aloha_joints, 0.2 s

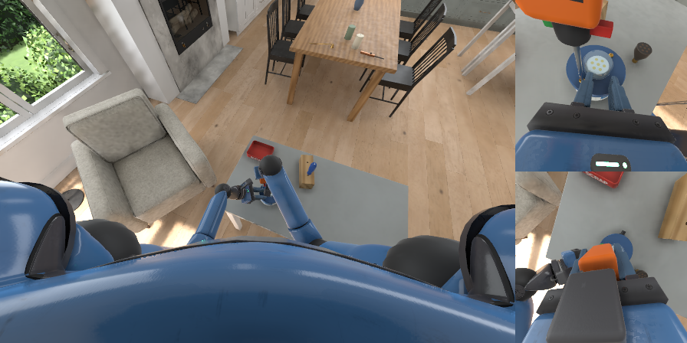R joints -32 3 113 -6 -96 16, 456 -7 225, 34 9 -94, 25 -97 0, 46. L joints -9 -6 81 59 -63 89, 413 -8 83, 20 -81 -56, -97 -24 -1, 30. Torso joints 805. Base. Camera 89 3 932, 47 2 -88, 5 -100 0
[-0.149, -0.110, 1.418, 1.034, -1.103, 1.556, 0.32, -0.558, 0.052, 1.966, -0.106, -1.677, 0.274, 0.49, 0.805, 0.000, 0.000, 0.000]

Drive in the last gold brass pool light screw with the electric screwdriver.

[-0.155, -0.102, 1.396, 1.020, -1.094, 1.555, 0.32, -0.554, 0.049, 1.938, -0.102, -1.648, 0.288, 0.39, 0.804, 0.000, 0.000, 0.000]
